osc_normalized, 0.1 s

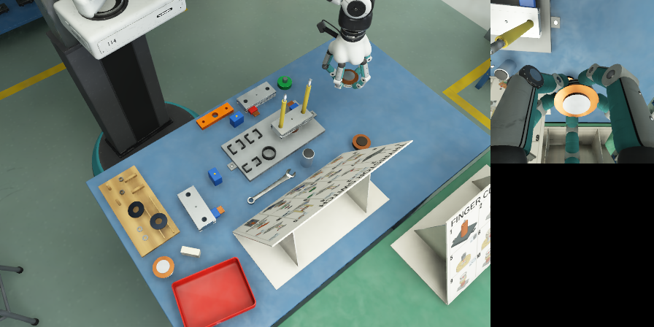R 675 371 204, 8 5 -100, 81 58 10, 48, tips 0 -21 145, 25 -8 145, 22 30 146, -22 30 146, -25 -9 146. Base. Camera 1035 -326 1025, -36 33 -87, 67 74 0

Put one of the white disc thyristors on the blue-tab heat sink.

[-0.099, -0.089, 0.068, 0.000, -0.016, -0.088, 0.58, 0.000, -0.007, 0.005, 0.000, 0.000, 0.000, 0.000, 0.000, 0.000, 0.000, 0.000, 0.000, 0.000, 0.000, 0.000, 0.000, 0.000, 0.000]
